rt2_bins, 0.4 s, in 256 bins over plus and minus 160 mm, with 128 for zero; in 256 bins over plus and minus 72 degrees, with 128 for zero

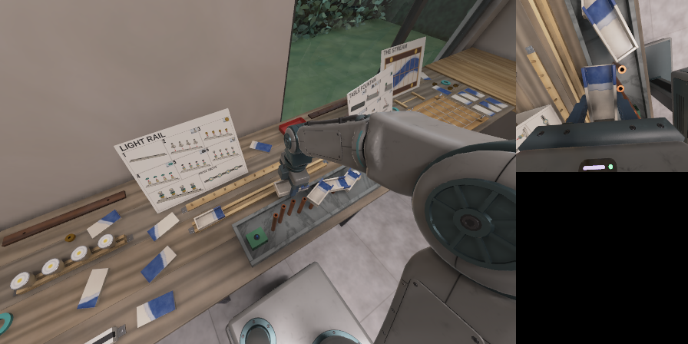R 218 446 175, 0 -1 -100, -22 -98 1, 50. Base. Head 60 54. Camera -40 213 717, 29 51 -81, 87 -50 0

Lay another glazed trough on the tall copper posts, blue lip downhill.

0 137 98 127 128 128 120 163 128 128 128 128 128
